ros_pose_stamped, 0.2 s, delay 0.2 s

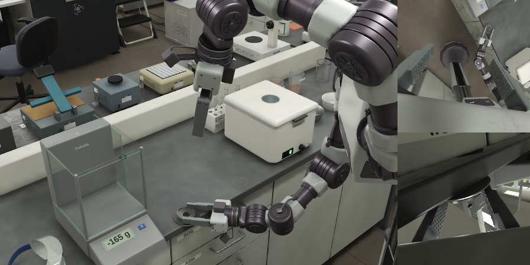R 557 -117 17, 99 -9 -5, 9 100 0, 59. L 469 211 575, 17 -18 -97, -7 -98 17, 104. Camera 385 1069 1055, 9 -85 -52, -99 -10 -1
right_pose: {position: {x: 0.5569, y: -0.1171, z: 0.0172}, orientation: {x: 0.032, y: 0.724, z: -0.031, w: 0.688}}
right_gripper: {position: 0.0592}
left_pose: {position: {x: 0.4692, y: 0.2106, z: 0.5750}, orientation: {x: 0.992, y: -0.026, z: 0.086, w: 0.090}}
left_gripper: {position: 0.1040}

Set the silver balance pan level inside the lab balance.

right_pose: {position: {x: 0.5573, y: -0.1168, z: 0.0243}, orientation: {x: 0.031, y: 0.724, z: -0.031, w: 0.688}}
right_gripper: {position: 0.0495}
left_pose: {position: {x: 0.4693, y: 0.2106, z: 0.5749}, orientation: {x: 0.992, y: -0.026, z: 0.086, w: 0.090}}
